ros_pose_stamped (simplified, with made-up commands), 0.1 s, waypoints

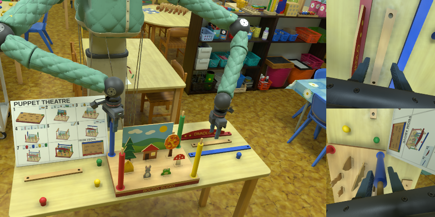R 713 -143 199, 0 0 -100, -95 -31 0, 34. L 711 423 71, 0 -1 -100, 100 -4 0, 50. Camera 1790 -392 1006, -77 35 -53, 35 93 11
right_pose: {position: {x: 0.7128, y: -0.1430, z: 0.1991}, orientation: {x: 0.810, y: -0.586, z: 0.001, w: 0.002}}
right_gripper: {position: 0.0339}
left_pose: {position: {x: 0.7112, y: 0.4231, z: 0.0707}, orientation: {x: 0.721, y: 0.693, z: -0.002, w: 0.002}}
left_gripper: {position: 0.0499}

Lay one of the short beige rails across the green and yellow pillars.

right_pose: {position: {x: 0.7134, y: -0.1428, z: 0.1987}, orientation: {x: 0.961, y: -0.276, z: -0.001, w: 0.002}}
left_pose: {position: {x: 0.7110, y: 0.4234, z: 0.0713}, orientation: {x: 0.722, y: 0.692, z: -0.002, w: 0.002}}
